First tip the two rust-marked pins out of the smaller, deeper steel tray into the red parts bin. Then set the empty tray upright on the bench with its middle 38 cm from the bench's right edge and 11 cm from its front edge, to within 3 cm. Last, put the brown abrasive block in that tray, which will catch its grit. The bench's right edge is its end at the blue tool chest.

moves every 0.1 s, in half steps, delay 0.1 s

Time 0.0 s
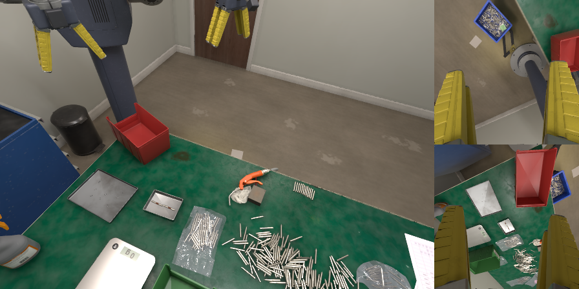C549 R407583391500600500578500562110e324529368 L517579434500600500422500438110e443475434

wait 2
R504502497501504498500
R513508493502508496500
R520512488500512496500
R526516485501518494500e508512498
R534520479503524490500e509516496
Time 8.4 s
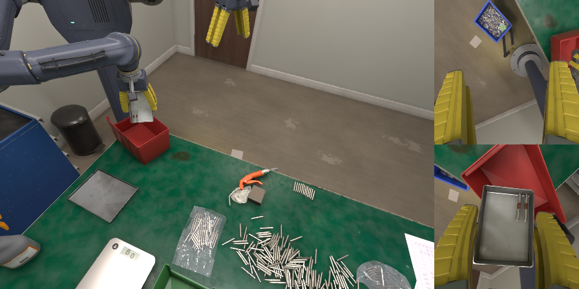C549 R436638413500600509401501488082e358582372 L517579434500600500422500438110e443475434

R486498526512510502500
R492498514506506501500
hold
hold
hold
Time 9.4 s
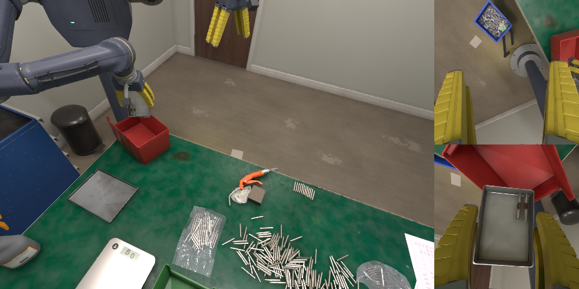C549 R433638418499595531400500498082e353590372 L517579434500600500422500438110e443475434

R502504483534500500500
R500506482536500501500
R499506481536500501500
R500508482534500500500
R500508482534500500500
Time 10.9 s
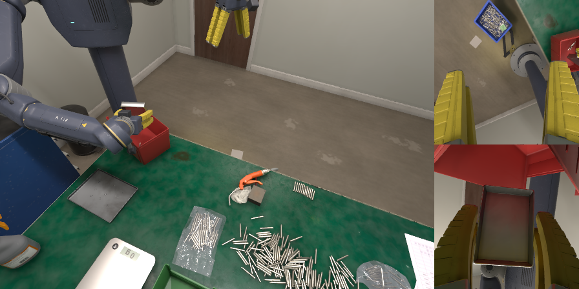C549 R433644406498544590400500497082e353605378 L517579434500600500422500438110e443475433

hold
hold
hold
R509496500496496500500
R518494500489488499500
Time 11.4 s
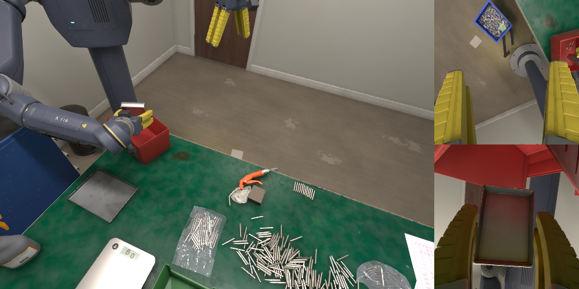C549 R433644406497544590400500497082e353605378 L517579434500600500422500438110e443475434

R527492501482480500500
R533488502477476497500
R538488502473474495500
R538488502473472495500
R536488501474472493500
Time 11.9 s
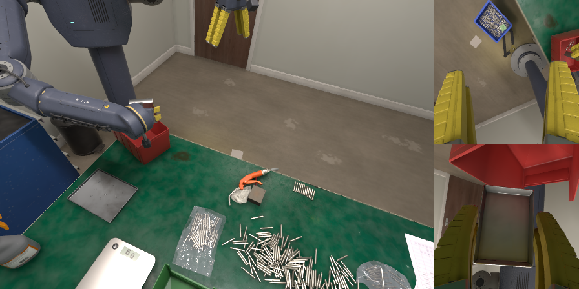C549 R441641407482560578403500477082e367594378 L517579434500600500422500438110e443475433

R533488502472474492500
R531490501473474490500e546460516
R531492501476472490500
R531492501477472488500
R530492498476472485500
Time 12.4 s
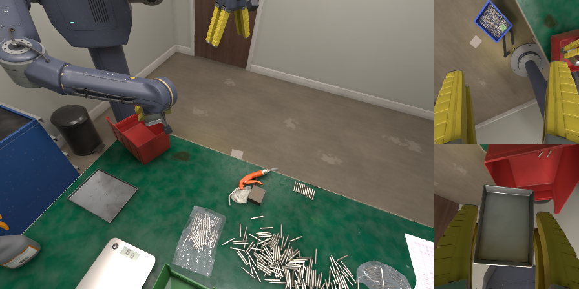C549 R450639407471578555412500453082e382581383 L517579434500600500422500438110e443475433

R527494496476474485500
R526494498477474483500
R525496495480472482500
R525498495480472482500
R524498493481472481500
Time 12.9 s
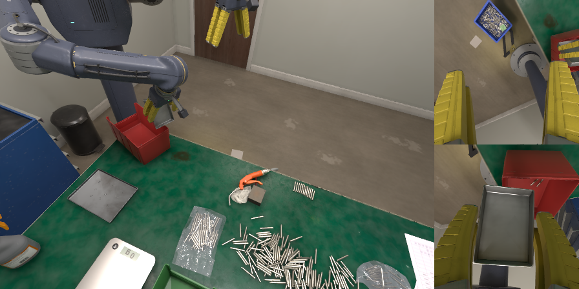C549 R457638406473592529427500431082e388572385 L517579434500600500422500438110e443475433

R523498492482474479500
R521502491484474478500
R522504489484472478500
R520504488485472476500
R520504488487474477500
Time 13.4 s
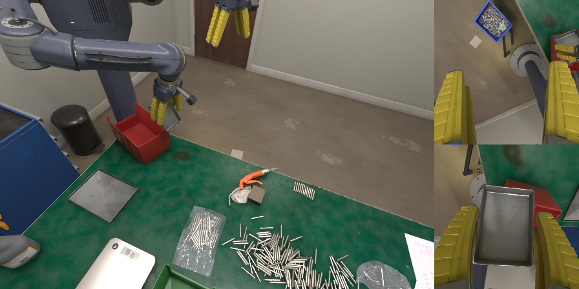C549 R463638404485598510445500416082e388568384 L517579434500600500422500438110e443475433

R519506485488474476500
R520508484488472476500
R521510482491472475500e470526484
R521510482494474474500
R521512482494474474500
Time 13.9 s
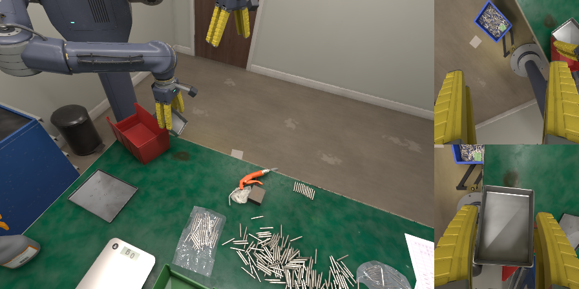C549 R469640399509600497471500404082e381571381 L517579434500600500422500438110e443475434

R522514480494472472500
R522516480496472473500
R521516477497472471500
R524518476499472472500
R526520477501474473500
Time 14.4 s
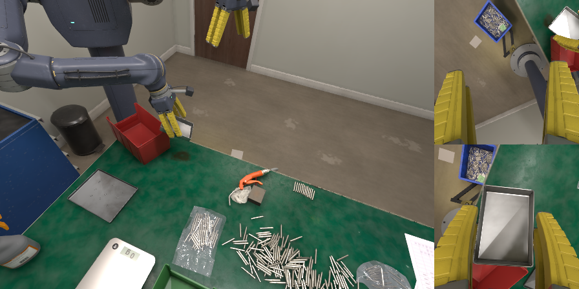C549 R475644394534594499497500400082e372581377 L517579434500600500422500438110e443475434

R527520476502474471500
R527520476502472471500
R528530474503472472500
R531540476506474472500
R530562478507476474500
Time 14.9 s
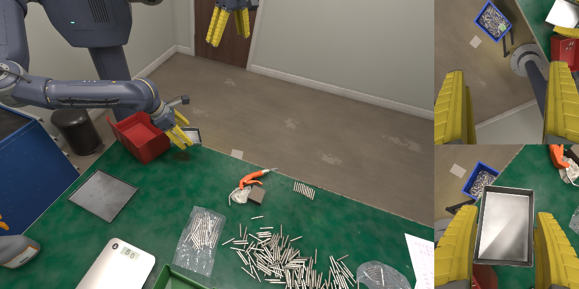C549 R483651387555583513523500403082e365595378 L517579434500600500422500438110e443475434

R527580478508478477500
R521586486507484483500
R514586491503492490500
R508578498500496496500
R503568499
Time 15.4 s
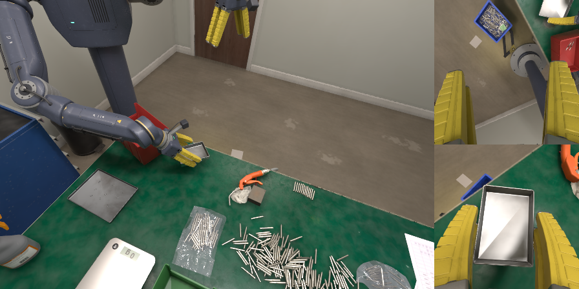C549 R488672383564572526538500407082e368612388 L517579434500600500422500438110e443475433

R500554500
R500544500
R500534500500500500500
R500522500500500500520
R500512500
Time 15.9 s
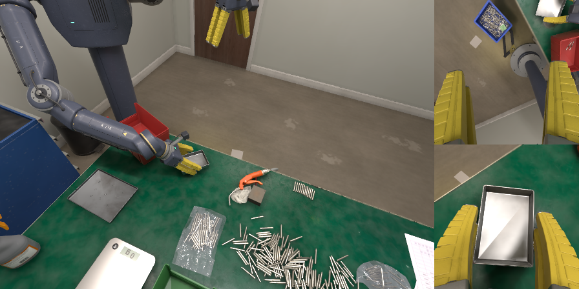C549 R489685383564572527539500408082e372619394 L517579434500600500422500438110e443475433

hold
hold
hold
hold
hold
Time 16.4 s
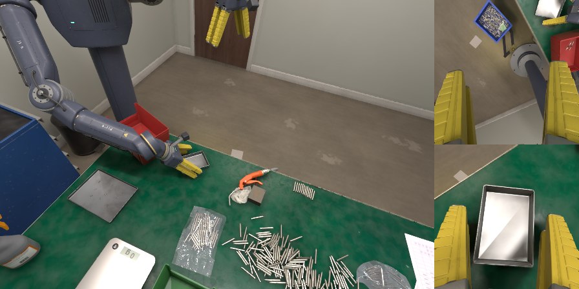C549 R489686383564572527538500408105e373619395 L517579434500600500422500438110e443475433

hold
R500482500500500500505 L504508493500506500474
R500458500 L507518483502514501500
R494434494 L511528472504524502500
R483416489 L514534465504532502500
R465412477e449466455 L517538459504536502500e536516488
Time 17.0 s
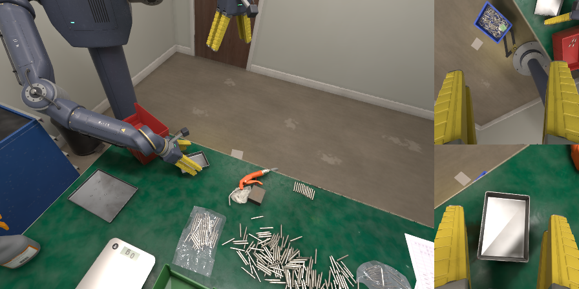C549 R488677383564572526538500408110e370616391 L518582431499600502416500446110e446477432

R452418467e440468455 L516542457504536502500e537518486
R437428457 L516542457504536502500e534522482
R429438451 L517542459504536500500e531524480
R424450448 L517540459503538499500e525530475
R420454446 L518540458503538499500e512544461
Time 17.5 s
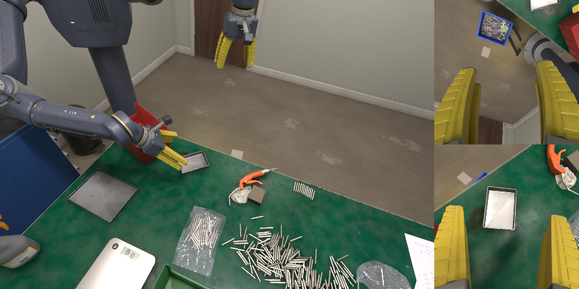C549 R474657373564572526538500407110e353606378 L523594420498600507403500477085e456483427

R418460445 L518540458504536500500e501556451
R417464442 L516542457504536500500e501556455
R416468444 L518542458504536497500e499556459
R417466442 L518542458504536497500e499554463
R417466442 L516542457504538497500e497556462
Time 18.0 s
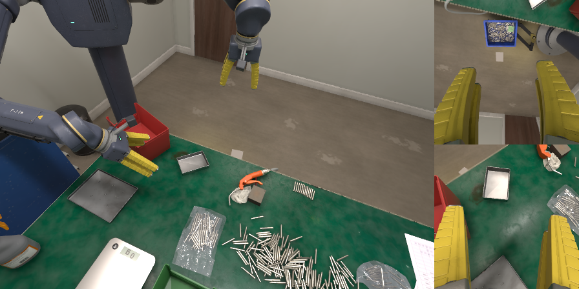C549 R452646358564572526538500407110e333599372 L528605408501599511401500512085e457497415

R418468445 L518542458504538497500e499554468
R425470449 L518542458504536497500e497558467
R434472454 L518542458504536497500e499554472
R452480467 L518542458504538497500e506544480
R468488479 L518540458502538496500e504546480
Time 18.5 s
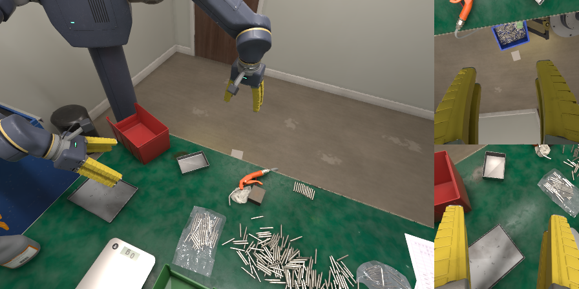C549 R432637344564572526538500408110e318593369 L532616397507599514411500545085e458512406

R487494491 L518542458502536496500e498552478
L516542457503536495500e501548480
L518540458503536495500e499550481
R500500500 L518540458502536496500e500550484
L518542458502538496500
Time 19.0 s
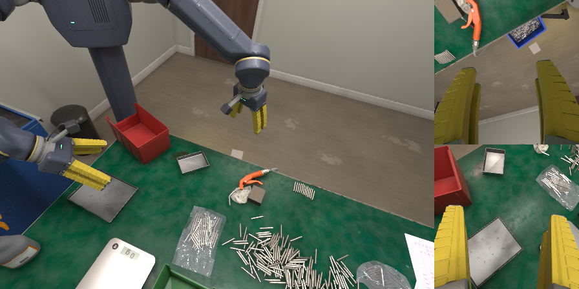C549 R427635341564572526538500408110e315591369 L537627385515598514432500573085e459526401

L518542458501538494500e506544489
L518542458501536494500e502550488
L516540457500536496500e505548491
L518542458500536496500e505550491
L520542458501538494500e508548493
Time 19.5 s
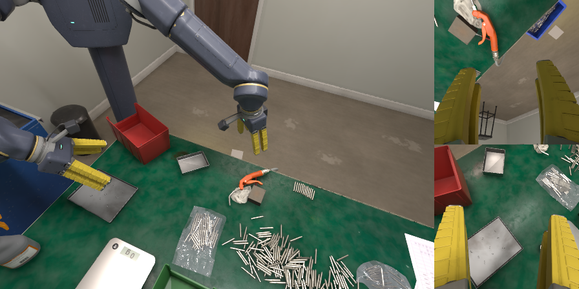C549 R427636341564572526538500408110e315591369 L542639373522597510461499592085e460539398

L518542458499538493500e511544497
L518540458498536495500e509548496
L518540458498536495500e514546499
L519542456498538495500e516546500
L519540456498538495500e517548502
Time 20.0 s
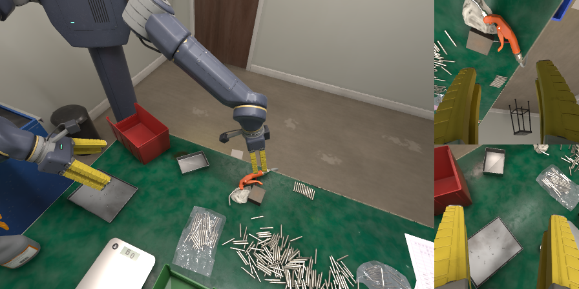C549 R427635341564572526538500408110e315591369 L547650362529596502494499600085e463552397

L518542458498536495500e520546504
L519542456497536494500e522548505
L518542458497536494500e525548509
L517538459496534495500e528540511
L516532466496530495500e530538512
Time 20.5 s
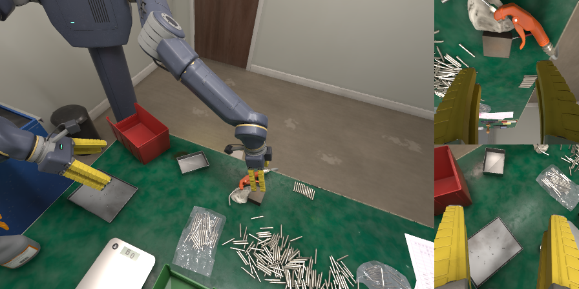C549 R427635341564572526538500408110e315591369 L552661350532594491529499596085e469566398

L513524475497524496500e520532509
L509514482496516498500e514524508
L505506491e507510504
hold
hold
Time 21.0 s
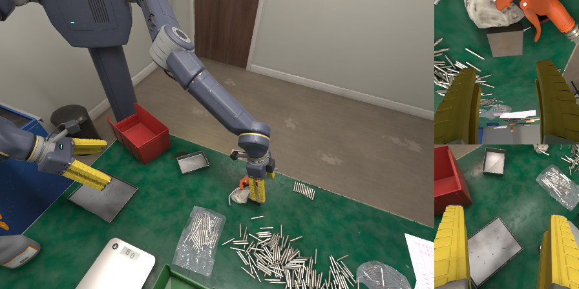C549 R427635341564572526538500408110e315591369 L555667344532593484546500589085e474574400

L500500500
L501504498
L509512496498500495500
L519524494496500491500
L523538492494500490500
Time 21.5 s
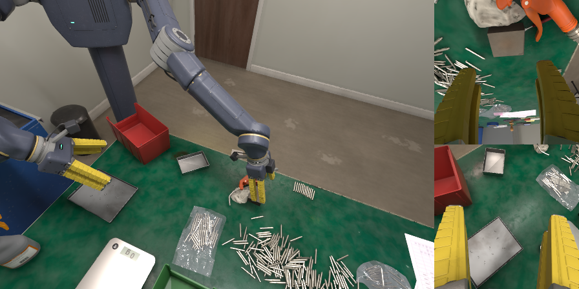C549 R427635341564572527538500408110e315591369 L555668343533593483546500589085e474575401

L520546492494500490500
L514548496496500491500
L506542497
L501536498
L500530500498500499460
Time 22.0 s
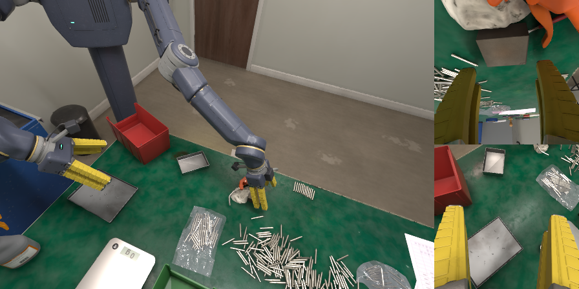C549 R427635341564572526538500408110e315591369 L560679342540589480546499589085e478588405

L500522500498500499460
L500516500498500499460
L501508498
hold
L500500500500500500460
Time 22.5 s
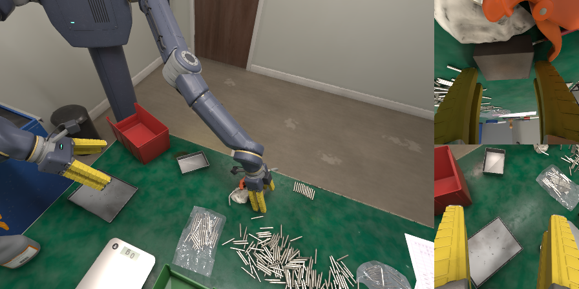C549 R427635341564572527538500408110e315591369 L560685342541589479546500589075e480593407

L500500500500500500460
hold
hold
hold
hold
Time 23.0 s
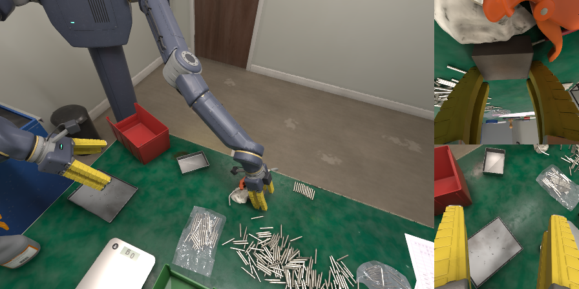C549 R427635341564572527538500408110e315591369 L560685342541589479546500589060e480593407

hold
L499482502
L497462501500502500500
L488434505500508500500
L475420514502514501500
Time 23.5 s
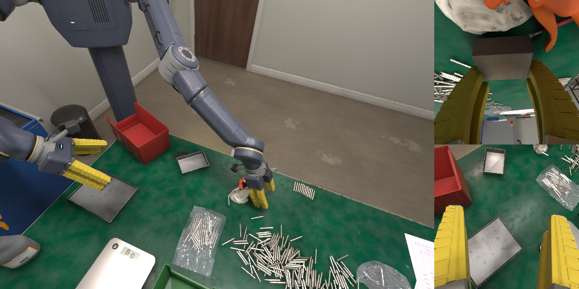C549 R427636341564572527538500408110e315591369 L559680342540589478547500588060e477589405

L448426525502522501500e437388462
L427444536502526501500e421406469
L415466545502526501500e411434475
L412480546502526501500e412456482
L409492547502526501500
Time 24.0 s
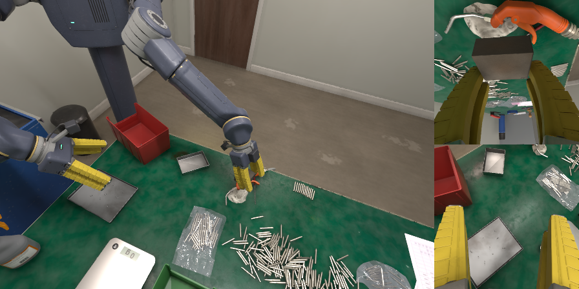C549 R427635341564572527538500408110e315591369 L542665351535589470565501576060e459563396

L408496546502524501500
L407502548502524501500
L407504548502524501500
L407506548502526501500e424500502
L407506548502526501500e436488505
